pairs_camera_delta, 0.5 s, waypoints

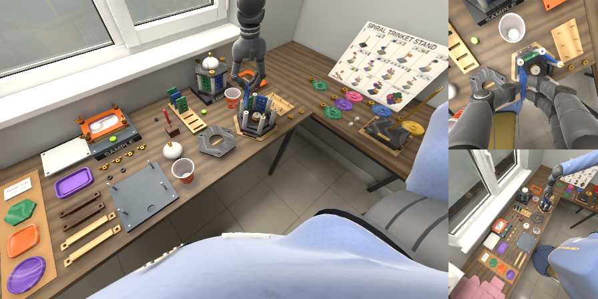R 92 -254 674, 8 55 83, 99 -15 1, 3, tips 0 -12 176, 15 13 178, -15 13 178. Base. Camera 648, 0 -56 -83

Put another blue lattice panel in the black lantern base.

position x=-3 y=+27 z=+39 rotation rx=+0.9 ry=+0.7 rz=-1.7 grip=-3 thumb thumb_x=+0 thumb_y=+14 thumb_z=-7 index index_x=+0 index_y=-11 index_z=-5 middle middle_x=+0 middle_y=-11 middle_z=-5 | base forward=+0 left=+0 turn_left=+0.0
